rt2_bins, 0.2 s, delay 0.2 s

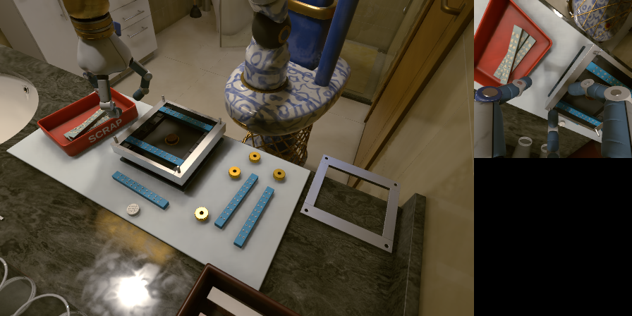R 529 -50 115, 1 0 -100, -25 97 0, 59, tips 0 -46 146, 29 17 136, -28 16 135. Camera 722 414 481, -51 -39 -77, -65 76 4

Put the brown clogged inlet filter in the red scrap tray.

0 122 143 128 128 128 126 196 128 134 126 128 128 128 127 128 128
